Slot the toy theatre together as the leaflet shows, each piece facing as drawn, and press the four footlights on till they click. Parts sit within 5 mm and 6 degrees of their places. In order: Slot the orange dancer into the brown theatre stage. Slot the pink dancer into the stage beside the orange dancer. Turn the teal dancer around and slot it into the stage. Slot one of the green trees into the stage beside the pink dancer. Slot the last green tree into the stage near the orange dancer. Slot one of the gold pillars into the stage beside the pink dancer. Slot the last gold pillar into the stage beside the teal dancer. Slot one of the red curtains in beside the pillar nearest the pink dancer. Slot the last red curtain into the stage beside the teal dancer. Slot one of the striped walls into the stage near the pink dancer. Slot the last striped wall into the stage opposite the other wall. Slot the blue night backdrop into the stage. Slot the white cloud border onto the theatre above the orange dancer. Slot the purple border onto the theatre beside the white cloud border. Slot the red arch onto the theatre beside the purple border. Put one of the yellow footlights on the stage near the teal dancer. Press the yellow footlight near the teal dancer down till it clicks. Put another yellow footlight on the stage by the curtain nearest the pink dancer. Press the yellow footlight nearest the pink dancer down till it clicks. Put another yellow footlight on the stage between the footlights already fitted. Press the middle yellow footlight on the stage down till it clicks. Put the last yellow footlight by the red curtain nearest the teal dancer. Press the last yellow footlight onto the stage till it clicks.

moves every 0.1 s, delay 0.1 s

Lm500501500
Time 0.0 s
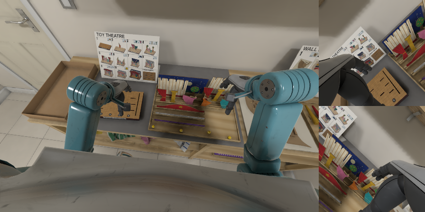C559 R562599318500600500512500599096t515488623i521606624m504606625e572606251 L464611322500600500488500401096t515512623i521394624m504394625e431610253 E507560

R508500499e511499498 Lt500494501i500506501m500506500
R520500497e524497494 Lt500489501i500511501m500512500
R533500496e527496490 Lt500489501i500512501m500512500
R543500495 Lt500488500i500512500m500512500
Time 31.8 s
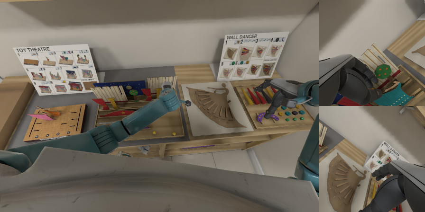C559 R595599313500600500512500599096t515488623i521606624m504606625e596601239 L510644353498598522508522403013t515467624i521439626m504439625e452602277 E507560

L500524499e496498505
L499524500e499498504
L500520500e501498502
L500515500t500498500i500504500m500503500e501498503
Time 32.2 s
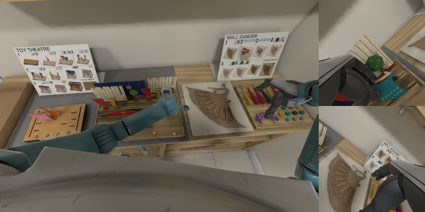C559 R595599313500600500512500599096t515488623i521606624m504606625e596601239 L510654353498598522508522403013t515467624i521439626m504439625e452601278 E507560

L500508500498500499500t500496500i500506500m500505500e500498504
L500503501495500499500i500506500m500505500
L500500501494500499500t500496501i500506500m500505500
L500499501494500500500t500496501i500506500m500505500
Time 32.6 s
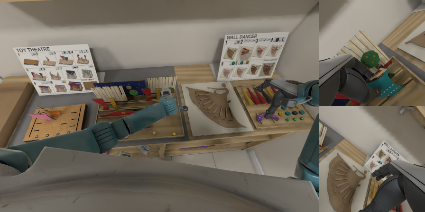C559 R595599313500600500512500599096t515488623i521606624m504606625e596601239 L510657353499598518508518402004t515464624i521445626m504444625e452600280 E507560

L500499501494500500500t500496500i500503499m500505500
L500499501495500499500t500497499i499504499m501501499e499495508
L500493500497500499500t501491496i499507497m501503498
L500485500499500500500t502484494i499512496m501505497e493496508
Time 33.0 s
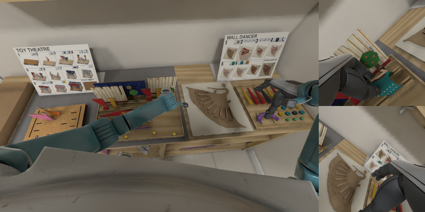C559 R595599313500600500512500599096t515488623i521606624m504606625e596601239 L510657353499599510508510401001t515463625i521447626m504446626e452599282 E507560

L500479500t502480492i499514494m500507497
L499478500t502481493m500506497
L500478500
L500481500
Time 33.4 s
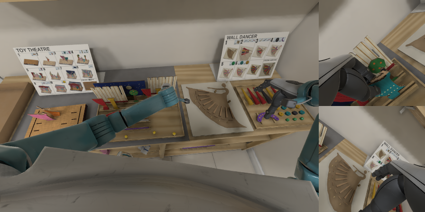C559 R595599313500600500512500599096t515488623i521606624m504606625e596601239 L510648353499600510508510401000t515462624i523449626m504447625e450598284 E507560

L500489500
L500496500
hold
hold
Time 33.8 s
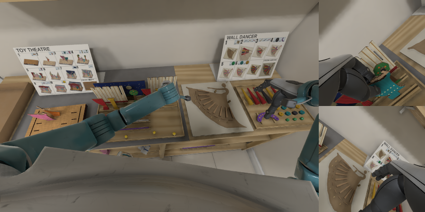C559 R595599313500600500512500599096t515488623i521606624m504606625e596601239 L510643353499600510508510401000t515462624i523449626m504447625e449597285 E507560

hold
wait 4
B499504499
B496513495
L499500500 B493526489
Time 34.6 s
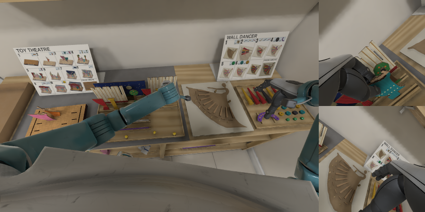C559 R595599313500600500512500599096t515488623i521606624m504606625e595601239 L509644353499600510508510401000t515462624i523449626m504447625e449597285 E507560

B490539483
L498500500t503481493m500507497 B488549480
B486555478
B485557476
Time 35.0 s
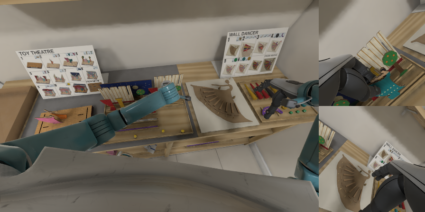C559 R595599313500600500512500599096t515488623i521606624m504606625e599601240 L510644353499600510508510401000t515462624i523449626m504447625e452597285 E507560

B486555476
B487549479
B489541483
B492530487
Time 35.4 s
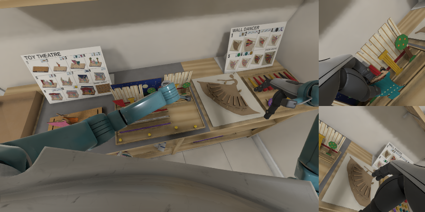C559 R595599313500600500512500599096t515488623i521606624m504606625e598601240 L510644353499600510508510401000t515462625i523449626m503447626e452597285 E507560

B496517492
hold
hold
hold
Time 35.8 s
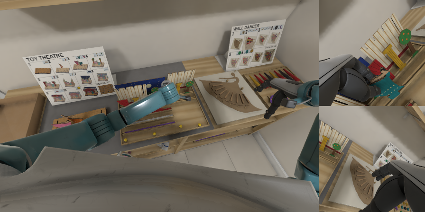C559 R595599313500600500512500599096t515488623i521606624m504606625e596601239 L510644353499600510508510401000t515462625i523449626m503447626e450597285 E507560

hold
hold
hold
hold
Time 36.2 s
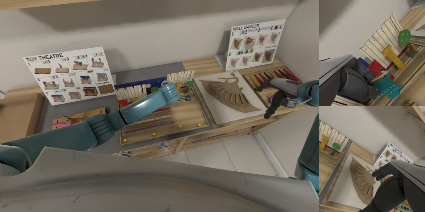C559 R595599313500600500512500599096t515488623i521606624m504606625e596601239 L510644353499600510508510401000t515462625i523449626m503447626e450597285 E507560

L494497498500504500500t504480492i497512495m501507496
L487494495500509500500
L481493493500514500500
L478491492500517500500
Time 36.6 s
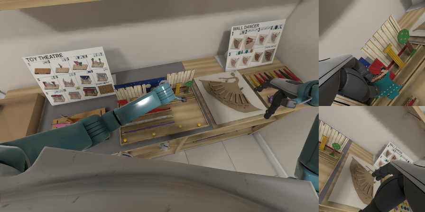C559 R595599313500600500512500599096t515488623i521606624m504606625e596601239 L507642352500600510499510400000t516461624i522448626m504447625e445598285 E507560

L477490492500518500500
L476489492499518500500
L475489491499518500500
L475489491500519500500
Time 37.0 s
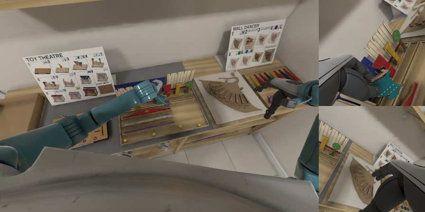C559 R595599313500600500512500599096t515488623i521606624m504606625e596601239 L496637348502600509473510404000t516461624i522448626m504448625e427597284 E507560

L476490491500519500500
L476491492499518500500
L476493492499518500500e462477501
L475495492499518500500
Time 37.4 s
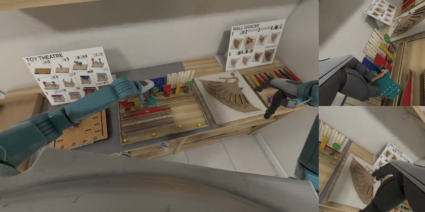C559 R595599313500600500512500599096t515488623i521606624m504606625e596601239 L486633344505600508447510416000t516461624i522448626m504448625e409591283 E507560

L475498491499519500500
L476500491500519500500
L476502492500518500500
L475503492499518500500
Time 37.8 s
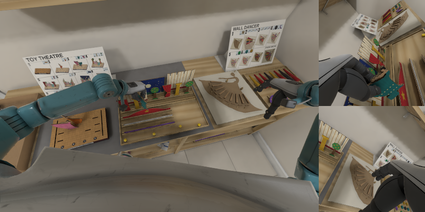C559 R595599313500600500512500599096t515488623i521606624m504606625e596601239 L475633340506600507426509434000t516461624i522448626m504448625e395581283 E507560

L475503492499518500500
L476503491500518500500
L476503491500519500500
L475503492499519500500
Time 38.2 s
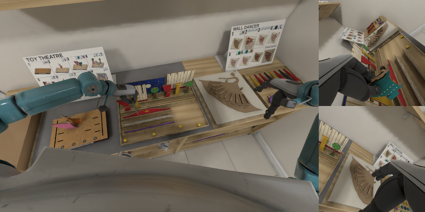C559 R595599313500600500512500599096t515488623i521606624m504606625e596601239 L465634336508600505411509456000t516461624i522448626m504448625e386571281 E507560

L475503492499518500500
L476503491500519500500
L477503491500519500500
L477503491500519500500
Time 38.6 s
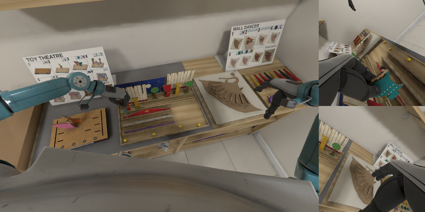C559 R595599313500600500512500599096t515488623i521606624m504606625e596601239 L454635333509600503402509483000t516461624i522448626m504448625e382567279 E507560

L476503491500519500500t502481493i498514494m501506497
L476504491500519500500
L476503491500519500500
L476503491500518501500
